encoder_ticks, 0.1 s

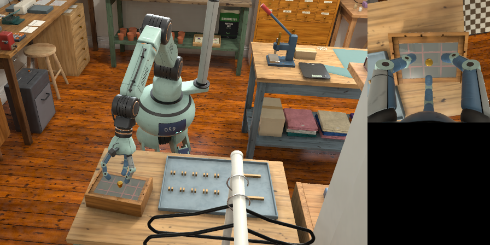R joints 33 29 87 8 35 115, 518 -349 101, 29 -20 -93, -86 -48 -17, 60, tips 0 -38 146, 33 19 146, -33 19 146. Torso joints 239. Base. Camera 1487 -476 988, -77 29 -56, 33 94 3
2428,2378,3040,2134,2449,3358,60,0,-38,146,33,19,146,-33,19,146,239,0,0,2048

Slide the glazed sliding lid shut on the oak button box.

2433,2331,3045,2130,2493,3360,62,0,-39,147,34,20,146,-35,20,146,239,0,0,2048
